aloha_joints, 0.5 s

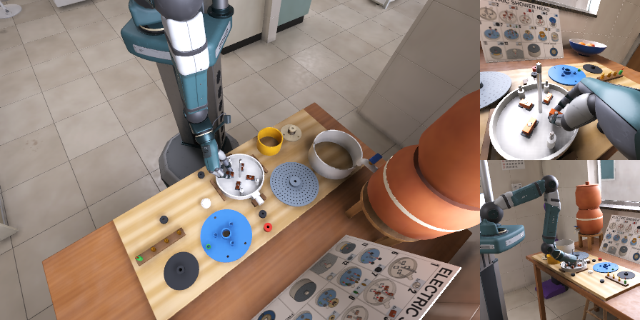R joints -40 65 129 -62 48, 374 308 42, -4 55 -83, 100 6 -1, 1, tips 16 36 124, 16 58 125, 7 45 63. Torso joints 728. Base. Camera 732 419 748, -51 -10 -86, -23 97 2
[-0.695, 1.133, 2.253, -1.080, 0.837, 0.01, 0.016, 0.036, 0.124, 0.016, 0.058, 0.125, 0.007, 0.045, 0.063, 0.728, 0.000, 0.000, 0.000]

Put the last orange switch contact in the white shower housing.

[-0.693, 1.134, 2.256, -1.082, 0.836, 0.00, 0.017, 0.044, 0.122, 0.017, 0.051, 0.123, 0.007, 0.045, 0.064, 0.728, 0.000, 0.000, 0.000]
